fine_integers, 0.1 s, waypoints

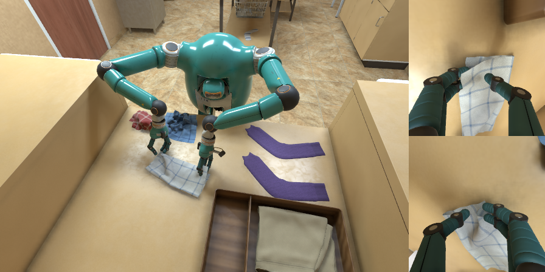R 466 -210 32, 32 -8 -95, -72 64 -29, 24, tips 0 -22 146, 12 18 146, -12 20 146. L 536 28 36, 41 -9 -91, 88 -22 42, 26, tips 0 22 145, 12 -21 146, -12 -20 147. Base. Camera 1015 179 878, -62 -17 -77, -21 98 -5
46603,-21028,3203,-12044,26011,-2980,2359,0,-2177,14577,1152,1788,14631,-1151,1996,14644,53637,2768,3580,21836,17139,3885,2588,0,2233,14547,1151,-2086,14646,-1151,-2044,14676,0,0,0

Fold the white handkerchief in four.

46016,-21224,3451,-12007,26153,-2843,3189,0,-2462,14533,1152,2338,14626,-1152,2342,14657,52487,3048,3751,21925,17210,3804,3192,0,2465,14559,1151,-2365,14677,-1152,-2373,14685,20,-14,1
